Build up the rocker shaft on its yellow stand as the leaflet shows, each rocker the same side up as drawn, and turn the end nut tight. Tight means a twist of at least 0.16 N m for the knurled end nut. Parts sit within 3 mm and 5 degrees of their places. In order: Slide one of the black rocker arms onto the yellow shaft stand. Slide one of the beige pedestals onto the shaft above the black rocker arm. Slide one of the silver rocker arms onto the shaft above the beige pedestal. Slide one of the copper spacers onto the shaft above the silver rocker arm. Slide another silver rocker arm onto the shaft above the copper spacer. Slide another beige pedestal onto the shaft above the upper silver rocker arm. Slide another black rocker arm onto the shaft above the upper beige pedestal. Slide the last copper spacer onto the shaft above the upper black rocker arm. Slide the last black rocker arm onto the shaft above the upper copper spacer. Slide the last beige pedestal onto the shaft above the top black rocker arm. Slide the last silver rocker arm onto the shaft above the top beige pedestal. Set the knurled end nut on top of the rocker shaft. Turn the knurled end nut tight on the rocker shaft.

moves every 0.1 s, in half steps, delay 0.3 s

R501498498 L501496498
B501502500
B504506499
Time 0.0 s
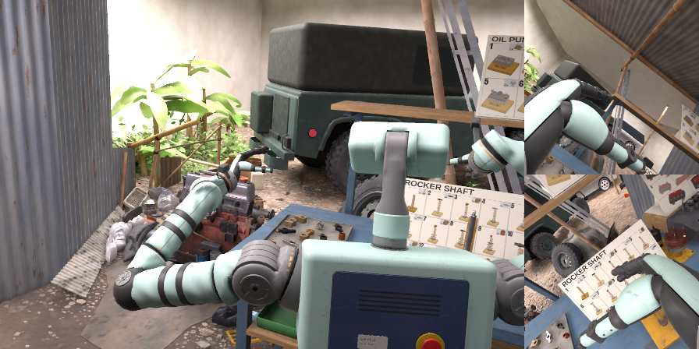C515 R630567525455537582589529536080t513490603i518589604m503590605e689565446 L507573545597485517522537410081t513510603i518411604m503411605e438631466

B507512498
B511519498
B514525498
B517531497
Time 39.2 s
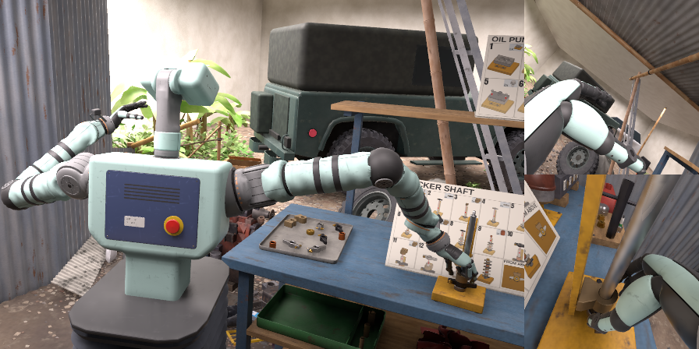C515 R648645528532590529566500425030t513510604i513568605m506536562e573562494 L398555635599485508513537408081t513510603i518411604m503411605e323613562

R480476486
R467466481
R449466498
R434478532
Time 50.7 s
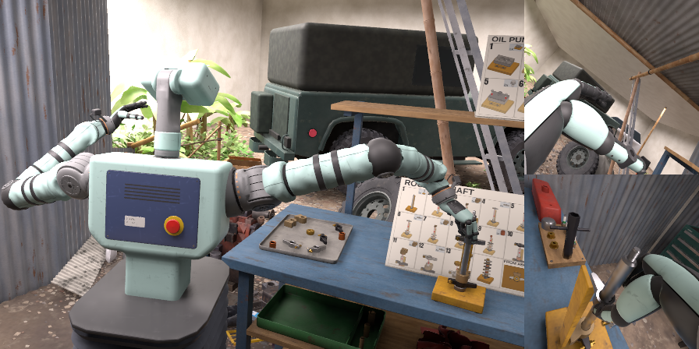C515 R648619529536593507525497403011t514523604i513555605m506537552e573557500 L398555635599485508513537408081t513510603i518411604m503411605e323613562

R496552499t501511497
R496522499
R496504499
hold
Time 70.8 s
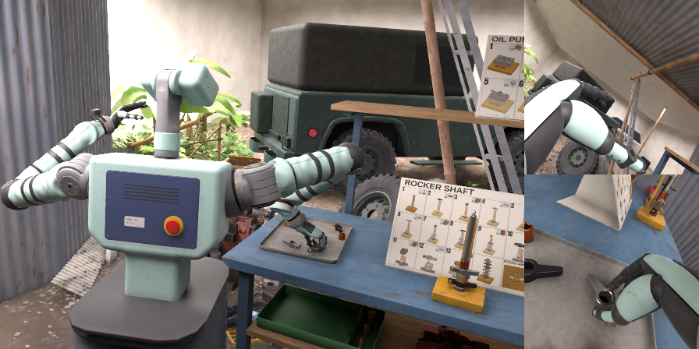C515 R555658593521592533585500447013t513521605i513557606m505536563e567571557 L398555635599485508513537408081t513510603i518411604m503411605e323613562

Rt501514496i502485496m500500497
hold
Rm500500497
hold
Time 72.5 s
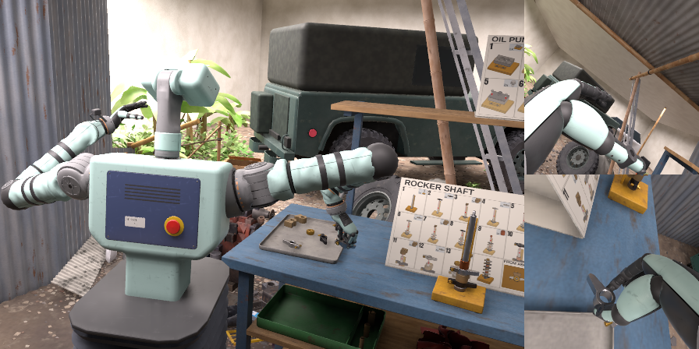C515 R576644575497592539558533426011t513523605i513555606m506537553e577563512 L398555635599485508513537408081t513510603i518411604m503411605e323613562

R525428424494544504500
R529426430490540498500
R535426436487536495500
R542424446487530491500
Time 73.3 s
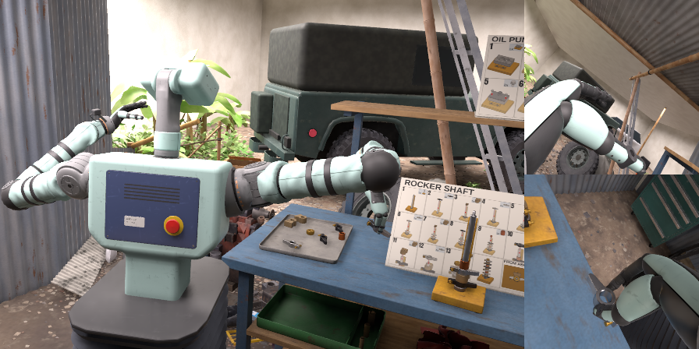C515 R591615542513594533499533406011t513523605i513555606m506537553e567560481 L398555635599485508513537408081t513510603i518411604m503411605e323614562

R589448492479490481500e502462546
R593456497479484481500e505472547
R597462499481482482500
R600468496482484485500
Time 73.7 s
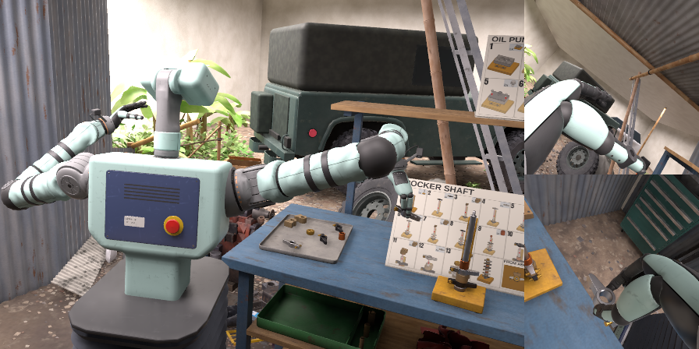C515 R608600535525595519496521402011t513523605i513555606m506537553e566553484 L398555635599485508513537408081t513510603i518411604m503411605e323613562

R599476489484486487500
R588486483489492489500
R574492479493498491500
R552496482494502493500
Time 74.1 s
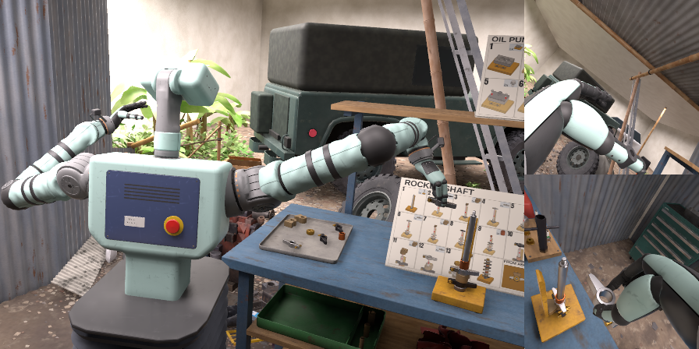C515 R630592534534594510510507401011t513523605i513555606m506537553e568549494 L398555635599485508513537408081t513510603i518411604m503411605e323613562

R529498486
R511498494499502497500
hold
R498498499
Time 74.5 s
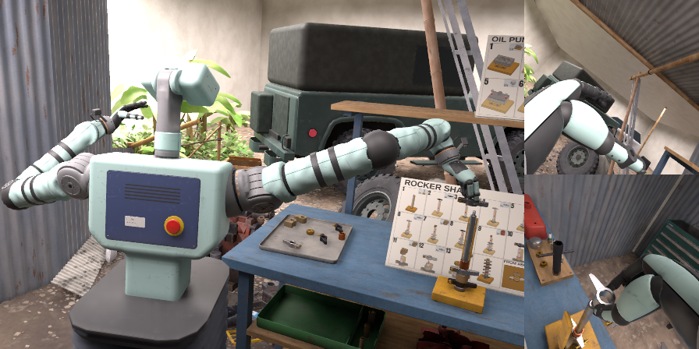C515 R647590529538593505512501401011t513523605i513555606m506537553e572553501 L398555635599485508513537408081t513510603i518411604m503411605e323613562

hold
hold
hold
R496496499
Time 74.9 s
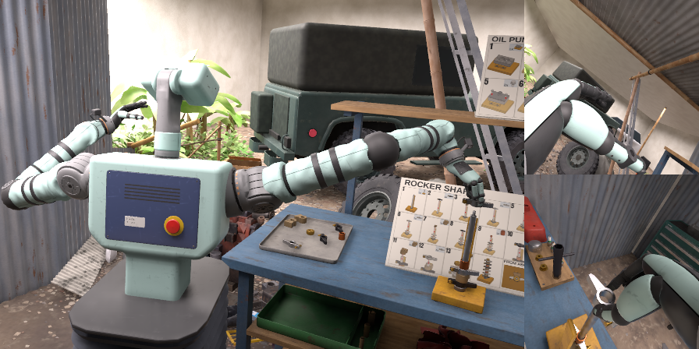C515 R648590529538592504511500401011t513523605i513555606m506537553e572554502 L398555635599485508513537408081t513510603i518411604m503411605e323613562

R494496498
hold
hold
hold
R498504499497496501500
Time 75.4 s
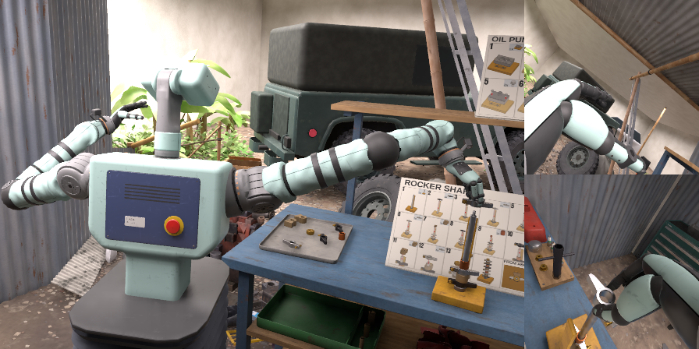C515 R648590529539592504511500401011t513523605i513555606m506537553e572554502 L398555635599485508513537408081t513510603i518411604m503411605e323613562

R498512499494494504500
R496516499495494502500
R496520499497496501500
R497522497
R497524497
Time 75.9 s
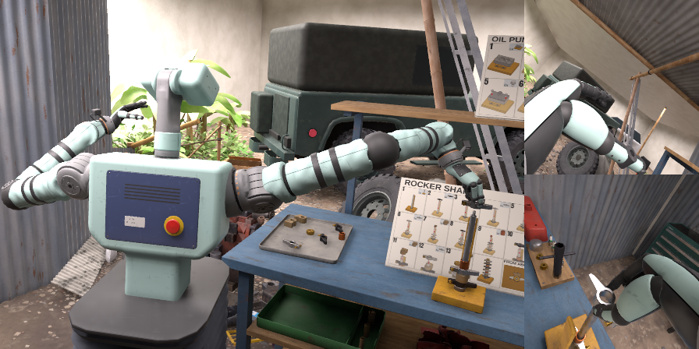C515 R648592529537593503514497401011t513523605i513555606m506537553e572554502 L398555635599485508513537408081t513510603i518411604m503411605e323613562

R499534497
R498546499
R498558499
R496566499
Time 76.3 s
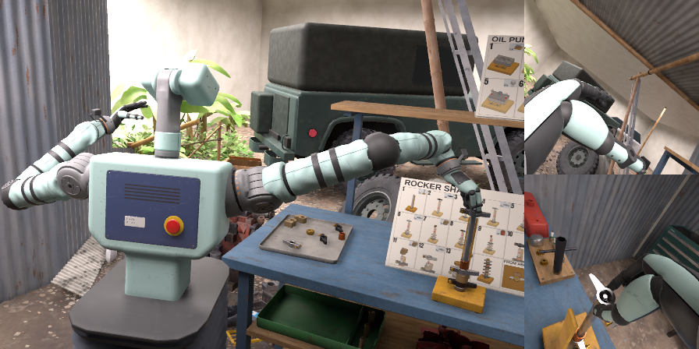C515 R648597529537593503516497401011t513523605i513555606m506537553e572554502 L398555635599485508513537408081t513510603i518411604m503411605e323613562

R496570499
R496570499
R498566499
R498560499
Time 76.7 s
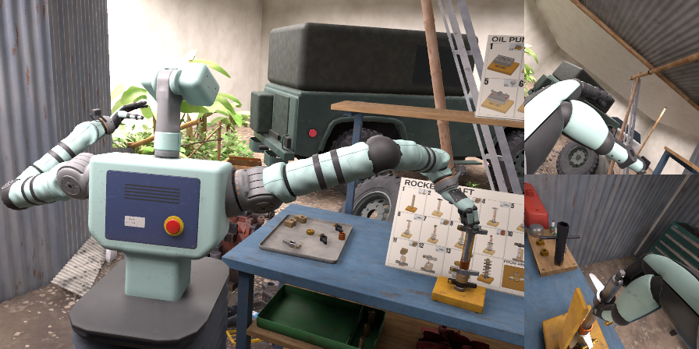C515 R648611529537593503516497401011t513523604i513555606m506537553e574557503 L398555635599485508513537408081t513510603i518411604m503411605e323613562

R496538499
R496516499
R496504499
hold
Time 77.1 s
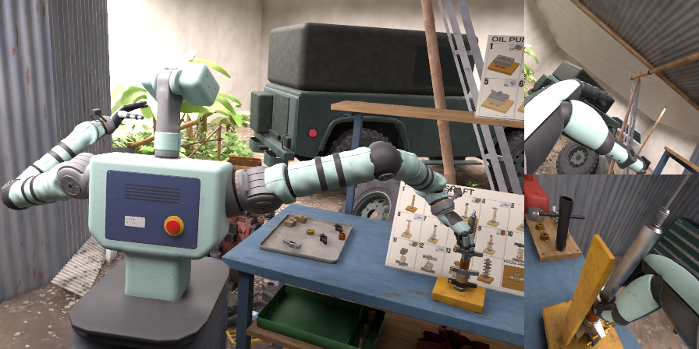C515 R648627529537593503516497401011t513523604i513556606m506537553e576561506 L398555635599485508513537408081t513510603i518411604m503411605e323613562

hold
R498496499
Rt500510498i502488497
Rt500503499i500496499
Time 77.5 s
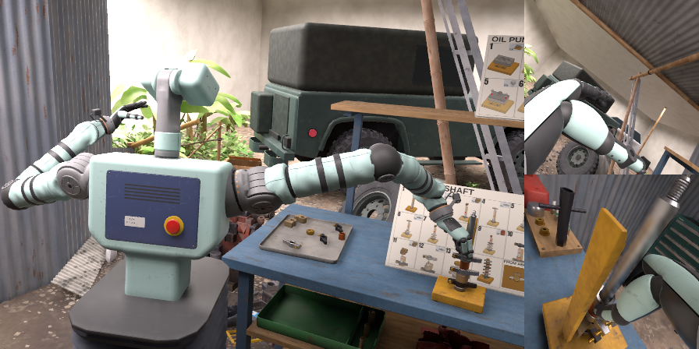C515 R648630529537593503516497401011t513523604i513555606m506537553e576562507 L398555635599485508513537408081t513510603i518411604m503411605e323613562

R498498499t500499500i500501500
Rt500499500i500501500
Rt500498500i500501500
R499498497t500497500i500502500
R499496497t500494500i500506500m500500501
R497488497t500490500i500511499m500499505
R493478497t500487500i500512499m500498506
R478470496t500491500m500499506
R462468498500498500500m500500505
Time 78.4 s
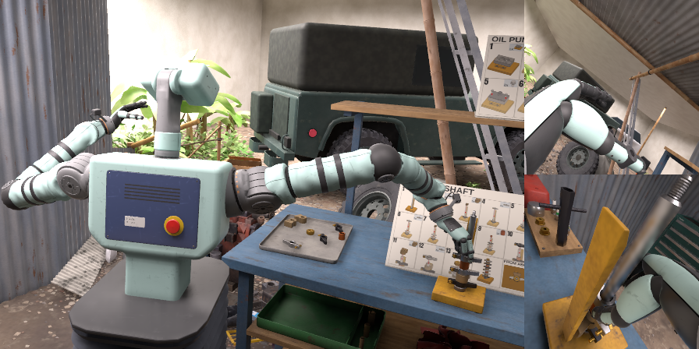C515 R648630529537593503516497401019t513518605i513561606m506537553e576562507 L398555635599485508513537408081t513510603i518411604m503411605e323613562

R444476511499490502500
R434484526499476502500
R432496538497462503500e484478470
R431504544495450507500e487486473
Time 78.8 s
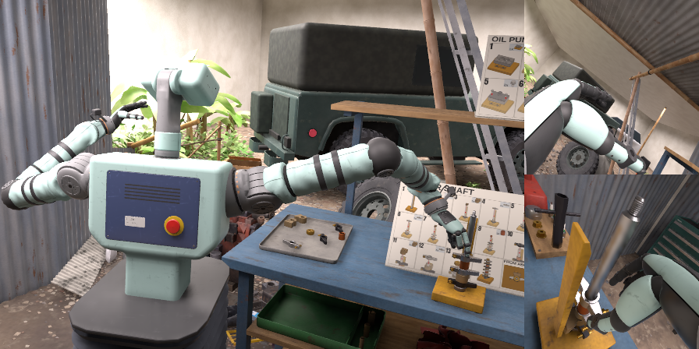C515 R642624529537593503518497402033t513508605i513572605m506536561e574558503 L398555635599485508513537408081t513510603i518411604m503411605e323613562

R431508544496446509500m500500501
R430508544498446512500
R429508545499446515500
R427508545499446515500
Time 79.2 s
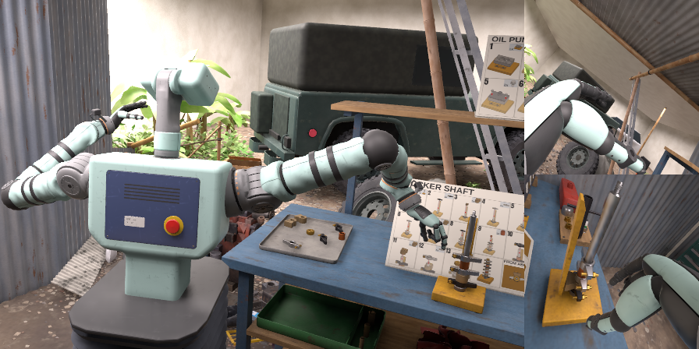C515 R627624538531594511548495412034t513507605i513572605m506536562e570552497 L398555635599485508513537408081t513510603i518411604m503411605e323613562

R426506547501446515500
R427506549504446517500
R428506554507446520500e496504483
R429506556511446521500
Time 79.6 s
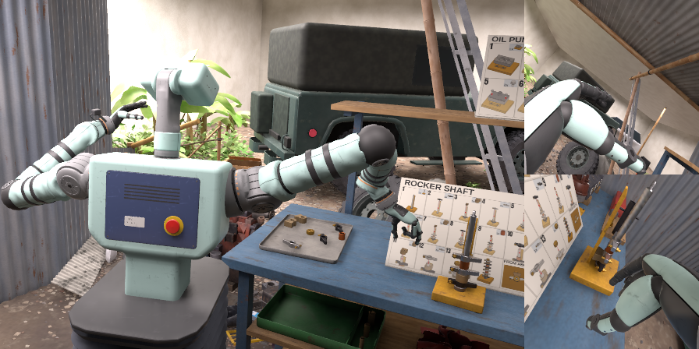C515 R610627549516597520579499439034t513507605i513572605m506536563e567549493 L398555635599485508513537408081t513510603i518411604m503411605e323613562

R431504561515448521500
R434504565518450520500
R437506570521450519500
R439506575525450518500
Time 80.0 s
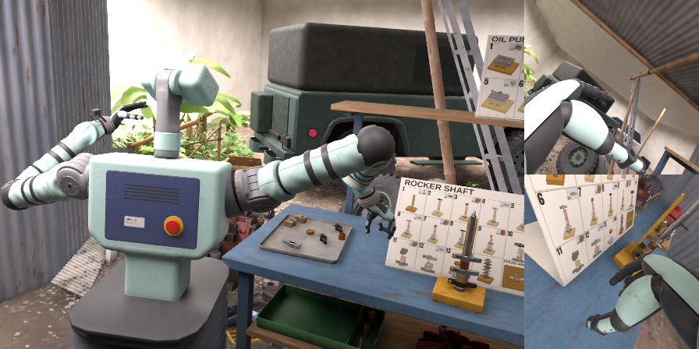C515 R594629562493596527596514476034t513507605i513572605m506536563e566549490 L398555635599485508513537408081t513510603i518411604m503411605e323613562

R442504578528452515500
R446504580531454514500
R450506586534456513500
R455506588535456509500
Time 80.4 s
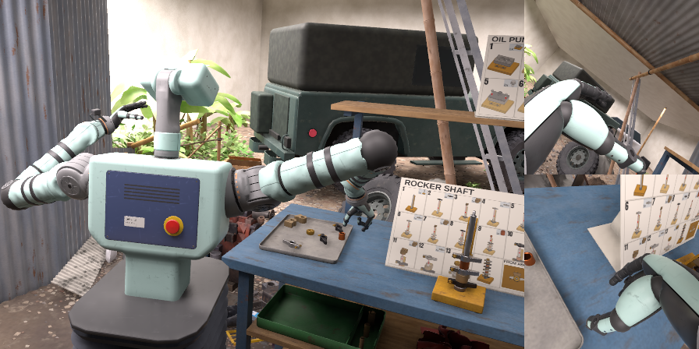C515 R578630580466587535594528520034t513507605i513572605m506536563e569553493 L398555635599485508513537408081t513510603i518411604m503411605e323613562

R459506589536456506500
R463508591538456502500
R467510592536456495500
R469512585533458491500e513536578
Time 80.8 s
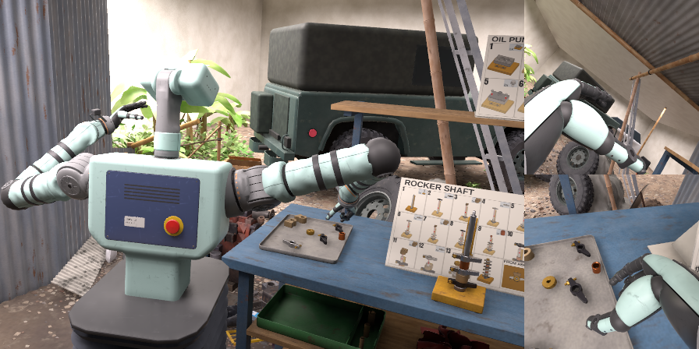C515 R568632598449576540581526553034t513507605i513572605m506536563e573557500 L398555635599485508513537408081t513510603i518411604m503411605e323613562

R478510562524470492500e505512571
R494500538514482491500e495492558
R499496525511486489500e493488547
R496498522508486490500e493492540
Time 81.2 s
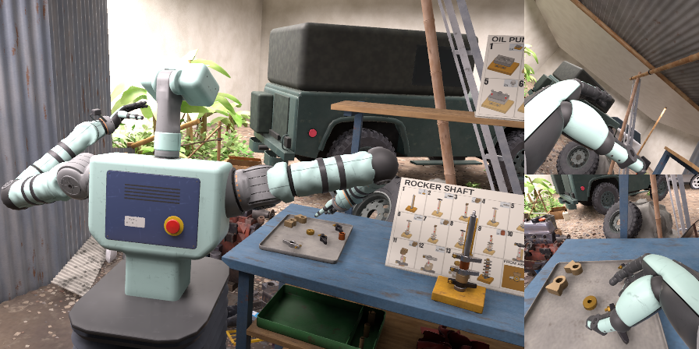C515 R560635618438568539558506581034t513507605i513572605m506536563e578566519 L398555635599485508513537408081t513510603i518411604m503411605e323613562

R493502523507486492500
R494502526507484492500
R491506535506476483500
R485512550506464474500e479500576
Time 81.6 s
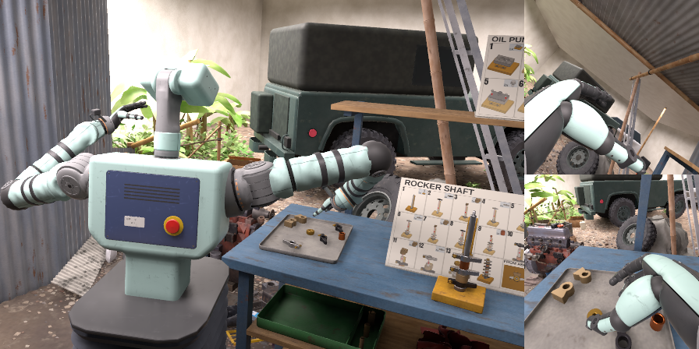C515 R558636624439570537548496587034t513507605i513572605m506536563e576564528 L398555635599485508513537408081t513510603i518411604m503411605e323613562

R482516553503456471500e470500589
R479516548497454469500e460496592
R479514543492454471500e449494592
R475514542490454475500
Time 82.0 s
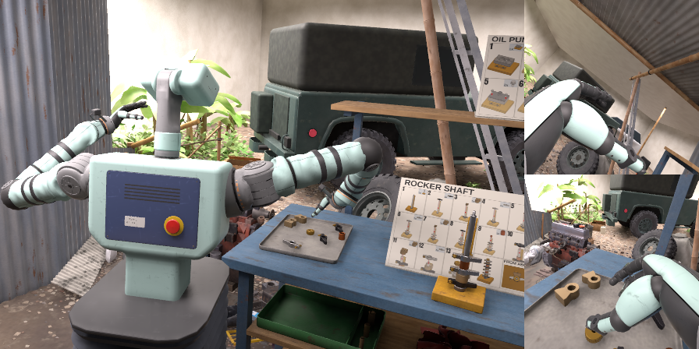C515 R556639632442577526527488595034t513507605i513572605m506536563e573564539 L398555635599485508513537408081t513510603i518411604m503411605e323613562

R470514544490452477500
R467516547490450481500
R464512548492454486500
R465510546495458492500
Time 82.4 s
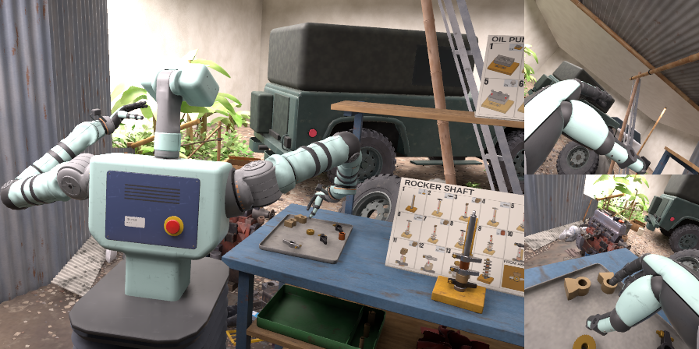C515 R552643642454589502488492599034t513507605i513572605m506536563e563564559 L398555635599485508513537408081t513510603i518411604m503411605e323613562

R472506534497470497500
R483502517500482500500
R492500505
R496498499501498498500
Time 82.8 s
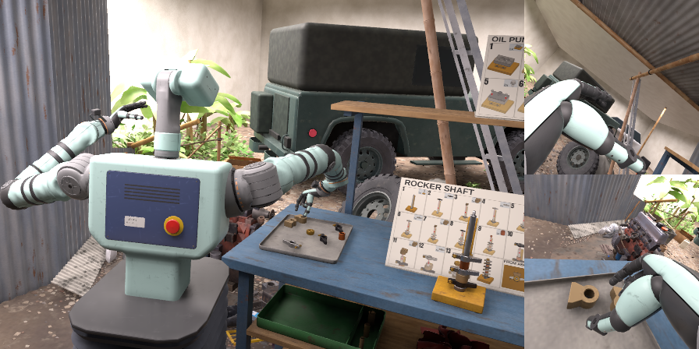C515 R544647652465592482455500589034t513507605i513572605m506536563e549577576 L398555635599485508513537408081t513510603i518411604m503411605e323613562

hold
hold
hold
hold
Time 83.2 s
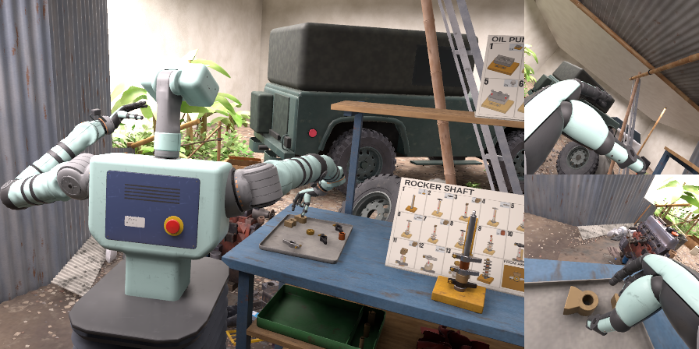C515 R543647654467592480450501586034t513507605i513572605m506536563e544585580 L398555635599485508513537408081t513510603i518411604m503411605e323613561

R500496494
hold
R500496494
hold
hold
